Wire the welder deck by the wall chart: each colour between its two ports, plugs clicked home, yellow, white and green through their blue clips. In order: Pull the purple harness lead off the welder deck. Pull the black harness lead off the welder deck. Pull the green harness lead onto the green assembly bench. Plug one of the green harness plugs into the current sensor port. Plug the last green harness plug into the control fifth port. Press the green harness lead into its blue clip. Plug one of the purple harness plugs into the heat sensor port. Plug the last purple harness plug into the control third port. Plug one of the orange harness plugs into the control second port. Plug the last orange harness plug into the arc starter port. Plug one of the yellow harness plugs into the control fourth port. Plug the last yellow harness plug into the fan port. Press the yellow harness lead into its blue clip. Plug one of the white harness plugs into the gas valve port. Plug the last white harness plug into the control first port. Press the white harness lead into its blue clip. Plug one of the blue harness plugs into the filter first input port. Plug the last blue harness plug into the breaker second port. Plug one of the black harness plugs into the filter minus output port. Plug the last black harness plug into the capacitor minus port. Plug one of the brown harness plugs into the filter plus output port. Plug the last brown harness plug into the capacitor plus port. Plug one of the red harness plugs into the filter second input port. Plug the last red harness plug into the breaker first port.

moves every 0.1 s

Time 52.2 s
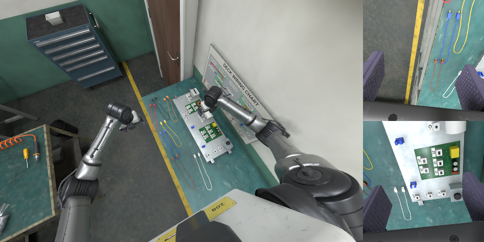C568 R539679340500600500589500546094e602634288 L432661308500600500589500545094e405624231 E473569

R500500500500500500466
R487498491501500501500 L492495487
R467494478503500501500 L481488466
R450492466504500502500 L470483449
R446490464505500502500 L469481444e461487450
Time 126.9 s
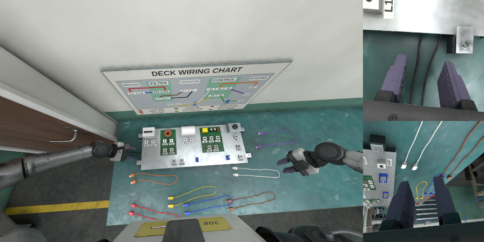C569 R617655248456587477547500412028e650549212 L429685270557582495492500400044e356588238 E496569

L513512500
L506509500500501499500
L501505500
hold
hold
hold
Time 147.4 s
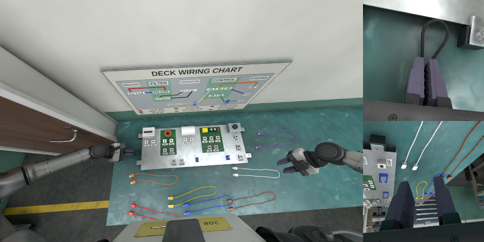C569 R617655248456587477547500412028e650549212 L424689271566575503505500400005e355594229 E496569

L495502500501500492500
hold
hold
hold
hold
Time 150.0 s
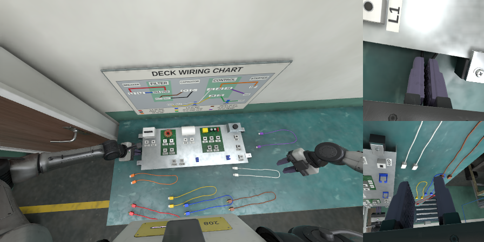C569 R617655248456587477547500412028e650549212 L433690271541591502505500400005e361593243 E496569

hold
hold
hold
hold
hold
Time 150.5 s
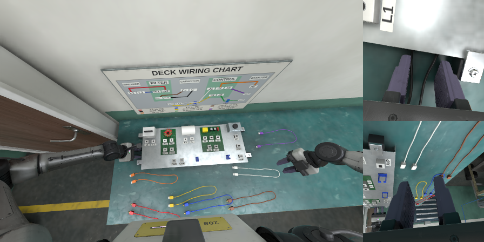C569 R617656249456587476548500412028e651550214 L433691269541591502507499400037e360593241 E496569

L500502506501501500500
hold
hold
hold
hold
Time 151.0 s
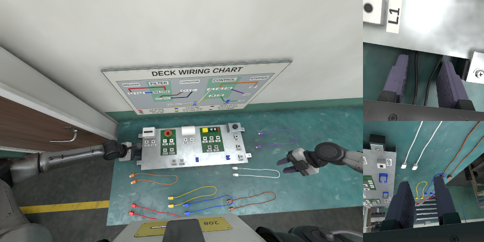C569 R617655248456587477547500412028e650549212 L433690272541591502505500400040e361593243 E496569

hold
L500501500
L497500498500502496500
L493498497500504491500
L489497496500505488500e493495488
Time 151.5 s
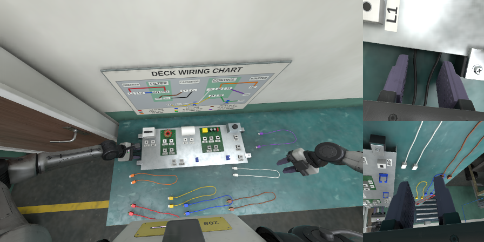C569 R617655248456587477547500412028e650549212 L432689271547589500502500400040e360591242 E496569

L486497497501505487500e491500480
L487498497500504487500
L489498498500504488500
L493498499500503491500
hold
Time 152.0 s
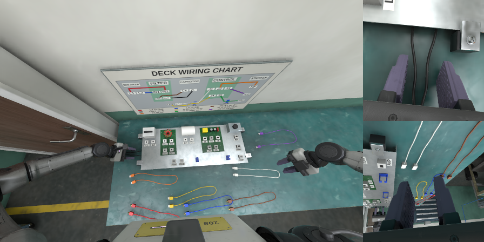C569 R617655248456587477547500412028e650549212 L426688270564577496495500400040e356593233 E496569

hold
hold
hold
L493499500500499499500
L485498501500497498500
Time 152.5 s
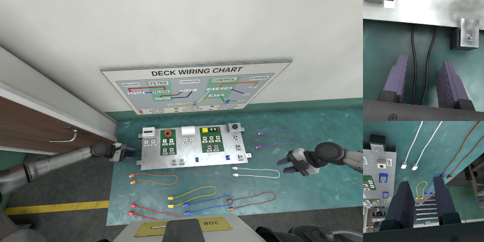C569 R617655248456587477547500412028e650549212 L425688270565576497496500400040e356593232 E496569

L478498501500496497500
L476499502500497497500
L476499502500497497500
L477499501501498497500
L481500500500498498500
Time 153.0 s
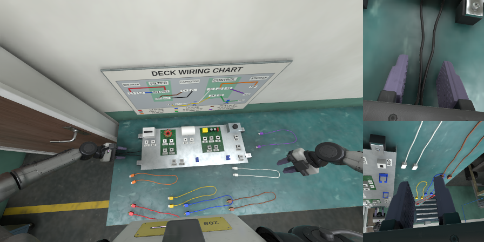C569 R617655248456587477547500412028e650549212 L413687271569572501501500400040e353592225 E496569

L486500500500499499500
L493500501
hold
hold
L500500500
L500500500500500500460
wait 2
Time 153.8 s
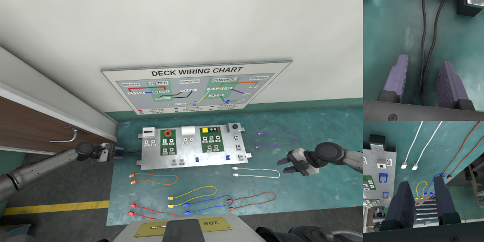C569 R617655248456587477547500412028e650549212 L410687271569572501501500400040e353591223 E496569

hold
hold
hold
hold
hold
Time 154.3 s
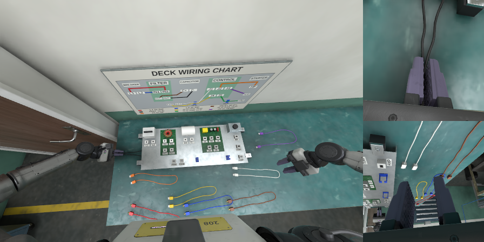C569 R617655248456587477547500412028e650549212 L410687271569572501501500400005e353591223 E496569

hold
hold
hold
hold
hold
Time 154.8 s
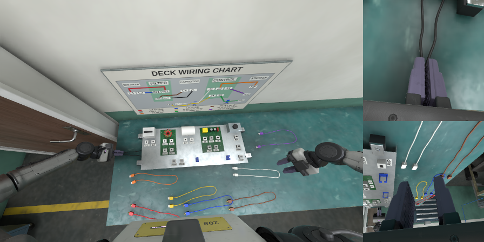C569 R617655248456587477547500412028e650549212 L410687271569572501501500400004e353591223 E496569

L501497500499500507500e499491505
L503492500499500515500
L507489501500500520500
L511490500500500519500e500483515
L516493501500500513500e502489517
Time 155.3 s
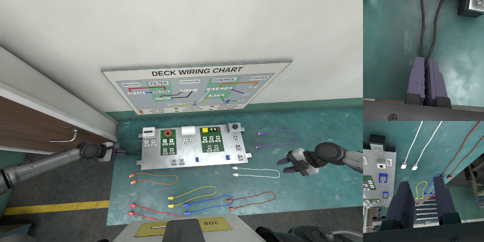C569 R617655248456587477547500412028e650549212 L414683271548588501501500400004e352585228 E496569

L518497502
L519503500499500500500
L517506499500500497500
L512510500500500493500
L506512500500500490500
